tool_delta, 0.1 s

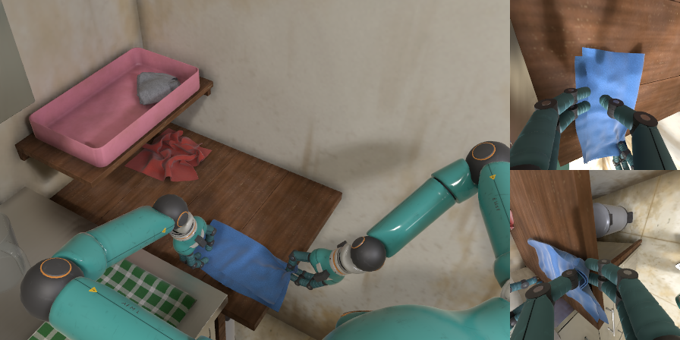R 115 1021 726, -56 77 31, 62 64 -45, 0, tips 0 -20 144, 12 -6 144, -12 -7 144. L -105 979 759, 22 93 30, 56 -37 74, 12, tips 0 15 145, 12 -14 147, -12 -14 146. Base. Camera 1848, 1 68 73, 100 -2 0

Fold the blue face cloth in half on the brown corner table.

R500500500t500510496i500494497m500495497 L509495512500500500501t500500500i500500500m500500500
